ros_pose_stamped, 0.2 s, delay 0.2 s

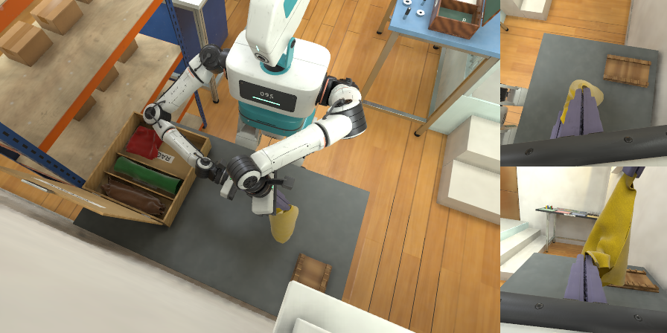R 429 117 985, 4 99 -13, 100 -4 0, 2. L 491 176 1146, -12 42 -90, 96 29 1, 2. Base. Camera 752 183 1983, -37 -16 -91, -35 94 -2
right_pose: {position: {x: 0.4286, y: 0.1169, z: 0.9850}, orientation: {x: -0.541, y: -0.521, z: -0.475, w: 0.458}}
right_gripper: {position: 0.0019}
left_pose: {position: {x: 0.4910, y: 0.1762, z: 1.1458}, orientation: {x: -0.578, y: -0.785, z: -0.136, w: 0.177}}
left_gripper: {position: 0.0019}
base: {forward: 0.0000, left: 0.0000, turn_left: 0.000}

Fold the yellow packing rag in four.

right_pose: {position: {x: 0.4278, y: 0.1059, z: 0.9577}, orientation: {x: -0.550, y: -0.531, z: -0.465, w: 0.446}}
right_gripper: {position: 0.0000}
left_pose: {position: {x: 0.4910, y: 0.1761, z: 1.1459}, orientation: {x: -0.579, y: -0.784, z: -0.137, w: 0.177}}
left_gripper: {position: 0.0000}
base: {forward: 0.0000, left: -0.0001, turn_left: 0.000}
